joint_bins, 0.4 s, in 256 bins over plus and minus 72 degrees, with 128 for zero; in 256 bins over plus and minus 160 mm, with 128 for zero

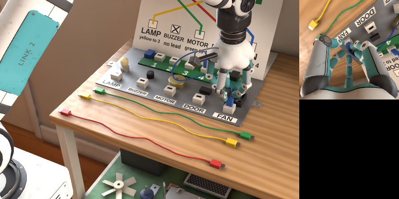R joints 26 36 88 1 54 -24, 610 -260 896, 4 0 -100, 100 -3 4, 38, tips 0 -33 146, 17 -5 146, 14 19 147, -14 19 147, -18 -6 147. Torso joints 613. Base. Camera -264 -532 1583, 68 39 -62, 47 -88 -4

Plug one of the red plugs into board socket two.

119 111 146 126 128 163 61 128 128 128 128 128 128 128 128 128 128 128 128 128 128 128 128 128 128 128
